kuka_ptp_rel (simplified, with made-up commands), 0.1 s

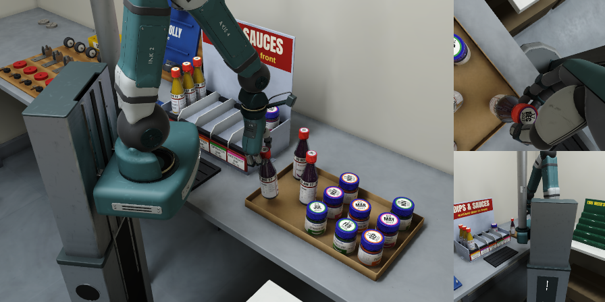R joints -35 4 145 31 149, 314 184 202, 25 55 -80, -33 -73 -60, 25, tips 16 27 123, 24 67 125, 6 68 125. Torso joints 742. Base. Camera 390 -868 963, -14 80 -58, 99 15 -3

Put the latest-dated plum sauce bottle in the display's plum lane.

PTP_REL {A1 -1.73, A2 -2.39, A3 -1.37, A4 3.19, A5 -6.95}
GRIP(10.0)
